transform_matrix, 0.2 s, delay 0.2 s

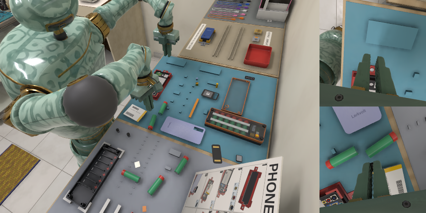R 401 -55 62, 8 -14 -99, -46 -88 9, 5. L 425 277 72, 1 0 -100, 94 -34 1, 10. Base. Camera 560 -485 610, -17 61 -77, 98 16 -9
right matrix: 0.885 -0.460 0.077 0.401 -0.447 -0.884 -0.141 -0.055 0.133 0.090 -0.987 0.062; gripper: 0.005
left matrix: 0.345 0.939 0.010 0.425 0.939 -0.345 0.002 0.277 0.006 0.009 -1.000 0.072; gripper: 0.010
base: 0.000 0.000 0.000

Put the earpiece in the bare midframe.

right matrix: 0.948 -0.316 -0.027 0.360 -0.317 -0.940 -0.125 0.040 0.014 0.127 -0.992 0.060; gripper: 0.000
left matrix: 0.347 0.938 0.010 0.426 0.938 -0.347 0.010 0.278 0.013 0.005 -1.000 0.071
